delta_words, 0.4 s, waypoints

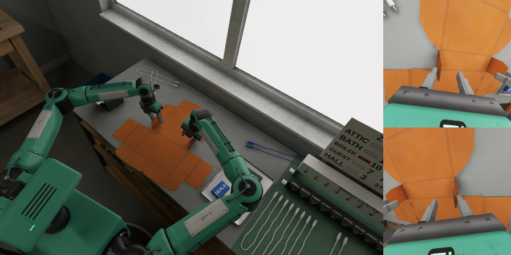R 22 1008 682, -22 96 14, 81 26 -53, 50. L -145 1008 791, 23 96 -14, 81 -27 -52, 50. Base. Camera 1888, 3 80 59, 100 -4 0

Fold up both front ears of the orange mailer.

R left 33 down 8 near 139 tipnear 5 tipright 7 L left 115 down 8 near 86 tipaway 4 tipleft 7 B500500500
